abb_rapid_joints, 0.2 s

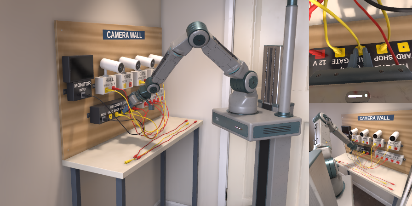R joints -14 48 -43 112 -4 -12 47, 619 -271 162, 50 -55 -67, 74 67 1, 11. Torso joints 539. Base. Camera 1074 1419 542, -34 -92 -19, -94 35 0
MoveAbsJ [-14.3,48.2,-42.6,112.1,-4.4,-11.6,46.6], vmax, fine, tool0;
g_MoveTo 10.8;
Set_torso [539.0];
Set_base [0.0,0.0,0.0];

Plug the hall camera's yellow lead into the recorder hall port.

MoveAbsJ [-14.4,48.1,-42.7,112.2,-4.5,-11.5,46.5], vmax, fine, tool0;
g_MoveTo 25.8;
Set_base [-0.2,0.0,0.0];
